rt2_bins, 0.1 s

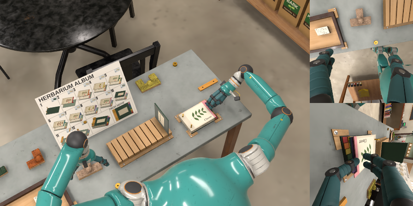R 495 -281 54, -21 80 -56, -13 55 83, 7, tips 0 -13 145, 12 12 147, -12 11 147. L 271 365 243, -1 1 -100, 0 -100 -1, 126, tips 0 75 145, 12 -74 147, -12 -74 147. Base. Camera -402 269 1620, 53 -15 -83, -32 -95 -3

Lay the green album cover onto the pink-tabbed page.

0 129 126 137 119 126 128 241 128 128 128 128 128 128 128 129 128 128 128 128 128 128 128 0 128 128 128 128 128 128 128 128 128 128 128 128
